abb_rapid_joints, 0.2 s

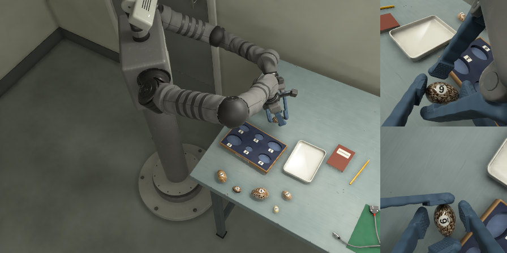R joints -57 138 38 116 -113 56 56, 534 -246 81, 30 1 -95, 3 -100 0, 47. L joints 54 2 -59 79 -127 71 -52, 526 -245 80, 0 -79 -62, -100 0 0, 52. Camera 169 -1204 1540, -1 56 -83, 98 -14 -11
T_ROB_R: MoveAbsJ [-56.9,137.9,38.4,116.4,-112.8,55.7,55.7], vmax, fine, tool0;
T_ROB_R: g_MoveTo 47.4;
T_ROB_L: MoveAbsJ [53.9,1.6,-59.5,78.8,-126.5,70.9,-52.0], vmax, fine, tool0;
T_ROB_L: g_MoveTo 52.1;

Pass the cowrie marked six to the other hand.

T_ROB_R: MoveAbsJ [-57.0,137.9,38.4,116.4,-112.8,55.7,55.7], vmax, fine, tool0;
T_ROB_R: g_MoveTo 28.4;
T_ROB_L: g_MoveTo 48.6;
